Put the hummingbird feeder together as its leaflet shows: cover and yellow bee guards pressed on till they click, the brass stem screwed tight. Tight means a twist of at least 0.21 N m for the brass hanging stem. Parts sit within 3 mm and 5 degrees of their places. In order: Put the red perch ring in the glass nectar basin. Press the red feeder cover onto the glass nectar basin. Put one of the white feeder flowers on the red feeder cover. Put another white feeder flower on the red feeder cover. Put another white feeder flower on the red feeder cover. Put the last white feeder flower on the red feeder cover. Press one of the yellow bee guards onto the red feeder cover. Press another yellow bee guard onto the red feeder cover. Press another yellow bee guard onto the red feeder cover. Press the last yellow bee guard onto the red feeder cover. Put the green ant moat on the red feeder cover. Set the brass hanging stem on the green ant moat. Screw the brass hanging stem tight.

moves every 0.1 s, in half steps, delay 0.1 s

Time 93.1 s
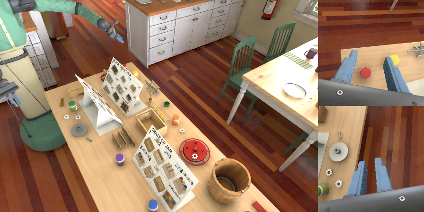C547 R303737465552576462441500419015e160712437 L429739665564574519529500404046e313711751

B512473514
B510478512
B509481511
B508483509
B506487507
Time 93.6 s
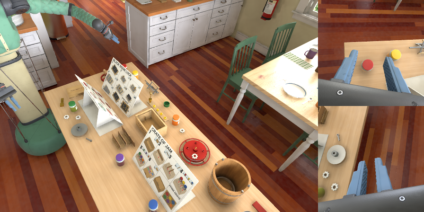C547 R305737457554576464445500417015e162712423 L421739663563574522533500406046e302711744

B504491505
B502494503
hold
hold
hold
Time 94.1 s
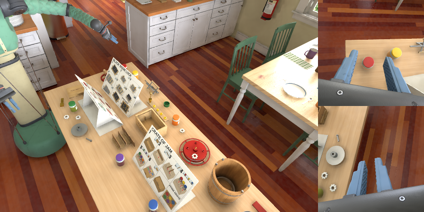C547 R305737456554576465446500416015e163711420 L419739662563574522534500406046e299711742

hold
hold
hold
hold
hold
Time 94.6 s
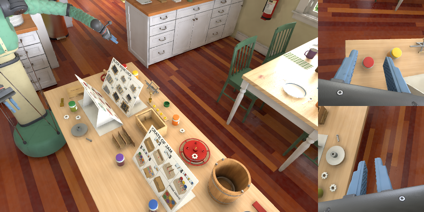C547 R305738456554576465445500416015e162711420 L419739662563574522534500406046e299711742

hold
R507510510500496500500
R517526522500492500500
R529544538500486500500 L497496499
R540556551500482500504
